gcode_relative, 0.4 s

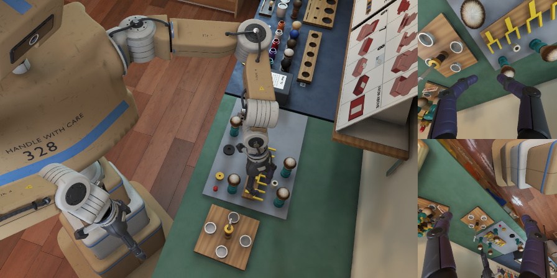R 325 1 273, 6 21 -98, -97 25 0, 126, tips 0 -74 146, 0 74 147. L 435 390 161, 28 3 -96, -3 100 3, 35, tips 0 26 145, 0 -26 146. Base. Camera 661 -63 1151, -39 38 -84, 66 75 2

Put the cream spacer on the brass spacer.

T2 G91 G1 X-7.1 Y71.6 Z-33.0 A-0.8 B-3.3 C15.7 S35.2
